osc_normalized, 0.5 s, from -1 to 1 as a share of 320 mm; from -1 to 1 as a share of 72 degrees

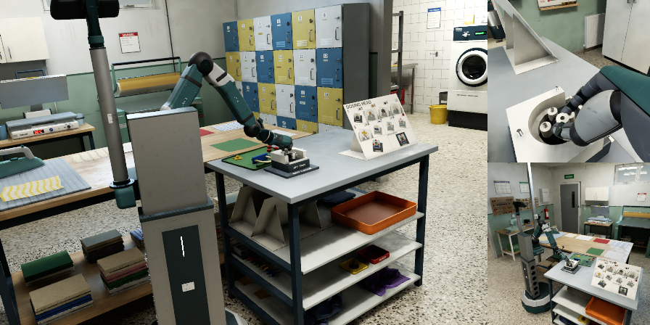R 188 -578 113, 58 -40 -71, -56 -83 0, 5, tips 15 32 124, 16 59 126, 7 45 62. Base. Camera -1511 136 624, 92 -27 -29, -31 -95 -8

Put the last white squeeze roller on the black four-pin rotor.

[-0.001, -0.002, -0.037, 0.000, 0.000, 0.000, 1.00, 0.000, 0.000, 0.000, 0.000, 0.000, 0.000, 0.000, 0.000, 0.000, 0.000, 0.000, 0.000]
